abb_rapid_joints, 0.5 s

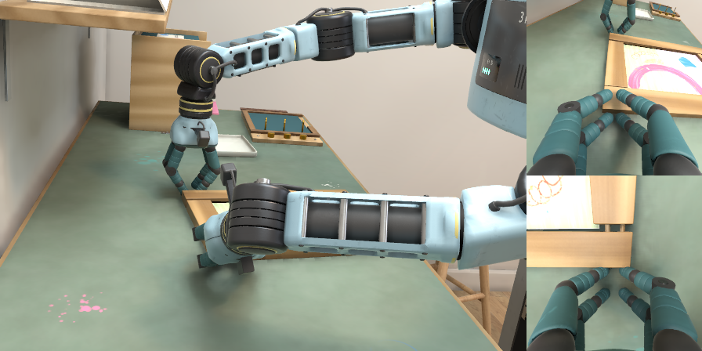R joints 77 20 -90 53 -98 79 -156, 597 -164 18, 1 0 -100, 99 17 0, 12, tips 19 -14 131, 19 14 131, -19 14 131, -19 -14 131. L joints 44 35 -49 66 -70 66 -163, 554 115 28, 7 -84 -54, -98 -17 14, 4, tips 19 10 131, 19 -10 131, -19 -9 130, -19 10 131. Torso joints 672. Base. Camera 641 898 396, -16 -94 -31, -99 13 10
T_ROB_R: MoveAbsJ [76.8,20.5,-89.6,53.4,-97.7,78.9,-156.3], vmax, fine, tool0;
T_ROB_R: g_MoveTo 12.3;
T_ROB_R: Set_thumb [18.6,-14.1,130.9];
T_ROB_R: Set_index [18.6,14.3,130.8];
T_ROB_R: Set_middle [-18.6,14.0,131.1];
T_ROB_R: Set_ring [-18.6,-13.7,130.8];
T_ROB_L: MoveAbsJ [43.7,35.3,-49.4,66.0,-69.7,65.9,-163.1], vmax, fine, tool0;
T_ROB_L: g_MoveTo 3.8;
T_ROB_L: Set_thumb [18.7,9.9,131.2];
T_ROB_L: Set_index [18.6,-10.1,130.9];
T_ROB_L: Set_middle [-18.6,-8.7,130.4];
T_ROB_L: Set_ring [-18.6,9.6,130.6];
Set_torso [672.2];
Set_base [0.0,0.0,0.0];

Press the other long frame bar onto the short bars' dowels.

T_ROB_R: MoveAbsJ [76.8,18.4,-89.8,52.9,-97.8,79.0,-154.8], vmax, fine, tool0;
T_ROB_R: g_MoveTo 11.4;
T_ROB_R: Set_thumb [19.2,-14.2,130.7];
T_ROB_R: Set_index [18.6,14.4,131.7];
T_ROB_R: Set_middle [-18.6,14.2,131.6];
T_ROB_R: Set_ring [-18.6,-14.3,130.8];
T_ROB_L: MoveAbsJ [44.0,33.7,-50.0,65.2,-70.2,65.1,-162.6], vmax, fine, tool0;
T_ROB_L: g_MoveTo 3.6;
T_ROB_L: Set_thumb [18.7,9.5,130.5];
T_ROB_L: Set_index [18.6,-9.9,130.5];
T_ROB_L: Set_middle [-18.6,-12.5,132.1];
T_ROB_L: Set_ring [-18.6,10.6,131.5];
Set_base [0.0,-0.1,0.0];
